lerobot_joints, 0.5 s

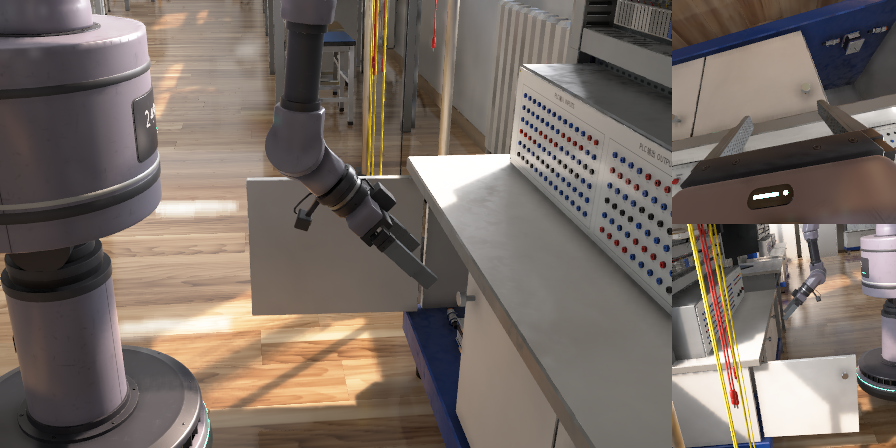R joints 11 84 101 5 -59 14, 560 -71 557, 71 0 -71, 0 100 0, 110. Torso joints 60. Camera 324 -1034 1046, 10 91 -40, 99 -11 1
{"j1.pos": 11.5, "j2.pos": 84.3, "j3.pos": 101.0, "j4.pos": 5.3, "j5.pos": -58.8, "j6.pos": 14.3, "grip.pos": 100, "t1.pos": 60.3}

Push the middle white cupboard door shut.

{"done": true}
